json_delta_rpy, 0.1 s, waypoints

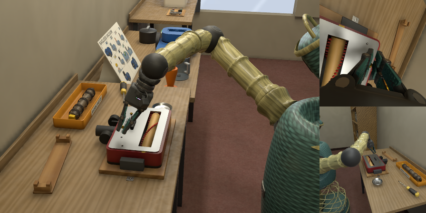R 671 -95 91, 43 18 -88, 90 1 44, 9. Camera 432 1051 744, 9 -89 -44, -99 -11 2

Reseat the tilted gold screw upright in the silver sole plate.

{"arm": {"position": {"x": 4.1, "y": 0.3, "z": 1.7}, "rotation": {"roll": 9.8, "pitch": -2.6, "yaw": -12.3}, "grip": 0.00}}
